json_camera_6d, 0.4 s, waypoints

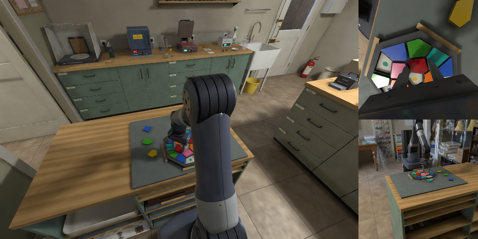R -3 159 776, -1 75 66, -89 -31 33, 50. Base. Camera 1532, 0 -75 -66
{"arm": {"position": [-0.003, 0.159, 0.776], "rotation": [-0.455, 0.588, -0.669, -0.890, -0.309, 0.334], "gripper": 0.050}, "base": [0.000, 0.000, 0.000]}

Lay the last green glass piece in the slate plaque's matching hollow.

{"arm": {"position": [-0.006, 0.148, 0.767], "rotation": [-0.447, 0.591, -0.672, -0.894, -0.303, 0.329], "gripper": 0.072}, "base": [0.000, 0.000, 0.000]}
